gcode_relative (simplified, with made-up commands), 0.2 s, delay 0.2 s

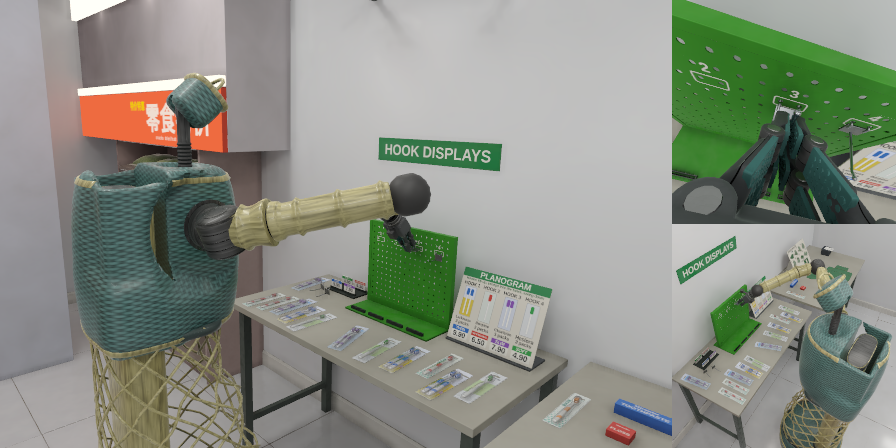R 864 -174 323, 67 6 -74, 9 -100 0, 2. Base. Camera -499 -1481 798, 59 78 -21, 80 -60 2

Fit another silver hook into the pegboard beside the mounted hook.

G91 G1 X-1.4 Y-0.1 Z-8.4 A0.9 B-8.8 C-0.2 S0.0
